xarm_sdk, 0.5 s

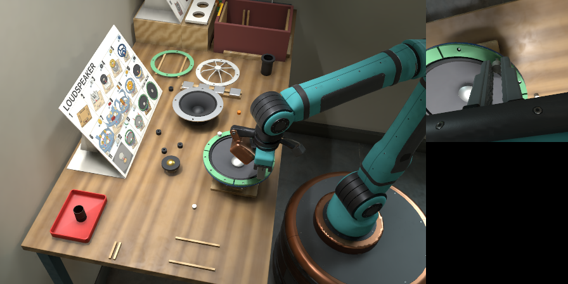R 427 223 945, 0 0 -100, -1 100 0, 12. Base. Camera 448 965 1848, 11 -67 -73, -98 -18 3
arm.set_servo_cartesian([427.0, 222.9, 945.2, 180.0, 0.0, -179.7])
arm.set_gripper_position(92)
base.move(0.0, 0.0, 0.0)

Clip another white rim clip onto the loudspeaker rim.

arm.set_servo_cartesian([426.4, 223.1, 927.4, 180.0, 0.0, -179.7])
arm.set_gripper_position(0)
base.move(0.0, -0.1, 0.0)
